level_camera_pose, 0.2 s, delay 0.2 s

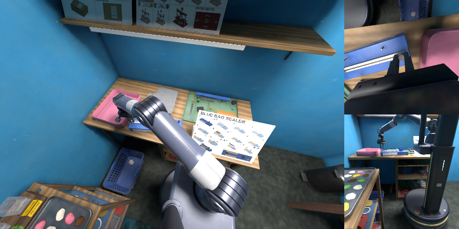R -296 729 439, 0 100 1, -100 0 8, 17. Base. Head 14 56. Camera 1602, 0 83 56, 100 0 0
R426682360500600501400500508017 B500500500 E500500

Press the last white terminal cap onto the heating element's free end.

R426682360500600501400500508037
